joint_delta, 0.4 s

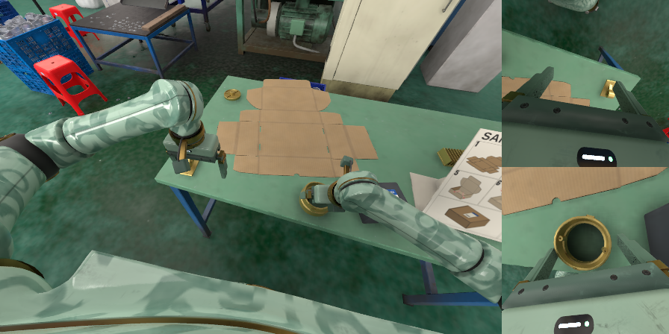R joints 38 39 -63 115 55 -94 -98, 437 -151 65, 41 9 -91, 19 -98 -1, 110. L joints 59 47 -61 123 117 -130 114, 382 200 188, 1 -1 -100, 0 100 -1, 110. Torso joints 382. Base. Head 11 54. Camera 122 14 609, 57 11 -81, 20 -98 0

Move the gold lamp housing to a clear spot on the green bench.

R497498497495491506498500 B500500500
